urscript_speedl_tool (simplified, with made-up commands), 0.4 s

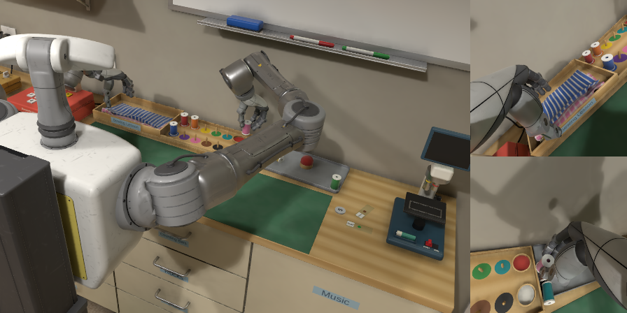R 93 738 1293, -18 98 10, 88 12 46, 21, tips 16 33 134, 25 70 136, 7 70 135, -11 65 131. L -365 732 1403, 8 99 11, -60 14 -79, 77, tips 11 -4 134, 25 -97 135, 6 -98 135, -12 -98 131. Base. Camera 851, 4 56 83, 100 -7 0

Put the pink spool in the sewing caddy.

right: speedl(in_tool([0.064, -0.100, 0.024, 0.09, -0.07, -0.53]), a=5)
right: rq_move(241)
right: set_thumb([0.000, 0.000, 0.000])
right: set_index([0.000, 0.000, 0.000])
right: set_middle([0.000, 0.000, 0.000])
right: set_ring([0.000, 0.000, 0.000])
left: speedl(in_tool([0.000, 0.000, 0.000, 0.00, 0.00, 0.00]), a=5)
left: rq_move(66)
left: set_thumb([0.000, 0.000, 0.000])
left: set_index([0.000, 0.000, 0.000])
left: set_middle([0.000, 0.000, 0.000])
left: set_ring([0.000, 0.000, 0.000])
set_base([0.000, 0.000, 0.000])
